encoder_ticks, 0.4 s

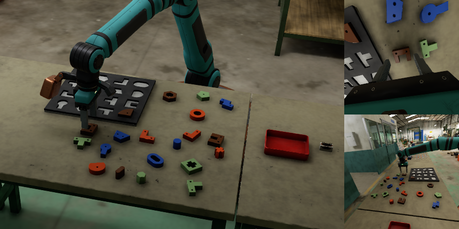R joints 27 24 78 0 78 73, 800 -379 51, 0 0 -100, 98 -17 0, 64. Camera 2238 -70 1040, -84 -2 -55, -7 100 6
2357,2318,2934,2049,2940,2877,64

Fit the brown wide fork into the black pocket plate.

2357,2321,2936,2048,2935,2887,64
